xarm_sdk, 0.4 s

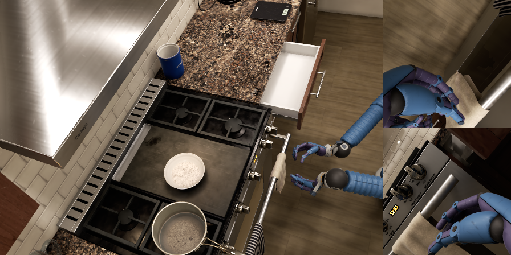R 820 -214 714, 93 32 16, 32 -95 0, 25, tips 15 22 145, 23 62 142, 6 62 142, -10 63 138. L 928 -96 797, 48 -83 -28, 21 -21 96, 14, tips 15 -28 145, 23 -56 142, 6 -58 142, -10 -57 138. Camera 1418 565 2310, -9 -61 -79, -92 36 -17
right.set_servo_cartesian([819.6, -214.3, 713.6, 1.4, -80.9, -162.5])
right.set_gripper_position(183)
right.move_thumb(14.8, 21.9, 144.7)
right.move_index(23.1, 61.7, 142.2)
right.move_middle(6.1, 61.9, 142.0)
right.move_ring(-10.3, 63.0, 137.7)
left.set_servo_cartesian([928.2, -95.8, 797.3, 106.6, 4.3, 31.6])
left.set_gripper_position(106)
left.move_thumb(14.9, -27.8, 144.6)
left.move_index(23.0, -56.1, 141.9)
left.move_middle(6.0, -58.4, 141.7)
left.move_ring(-10.3, -56.6, 137.6)

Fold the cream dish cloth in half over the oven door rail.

right.set_servo_cartesian([857.3, -234.5, 721.3, -0.2, -79.3, -162.7])
right.set_gripper_position(185)
right.move_thumb(14.8, 22.5, 144.7)
right.move_index(23.1, 61.5, 142.3)
right.move_middle(6.1, 61.5, 142.0)
right.move_ring(-10.3, 62.9, 137.7)
left.set_servo_cartesian([946.6, -136.9, 791.8, 106.7, 4.4, 31.7])
left.set_gripper_position(18)
left.move_thumb(15.1, -34.8, 143.5)
left.move_index(22.9, -49.1, 142.1)
left.move_middle(6.0, -52.2, 142.2)
left.move_ring(-10.3, -49.7, 137.6)
